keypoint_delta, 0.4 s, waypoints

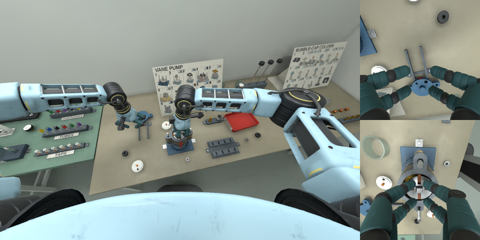R -1 513 263, -9 99 -5, 25 -3 -97, 12, tips 19 -15 131, 19 13 131, -19 14 131, -19 -14 131. L -236 534 312, 0 100 0, -100 0 1, 27, tips 19 22 109, 19 -22 109, -19 -22 109, -19 22 109. Base. Head 0 57. Camera 1445, 0 84 54, 100 0 0

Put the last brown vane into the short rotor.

R506501503509501468530492468t500500500i500502501m500502501r500498501 L499500500498500499507499498t500500500i500500500m500500500r500500500 B500501500 E500500
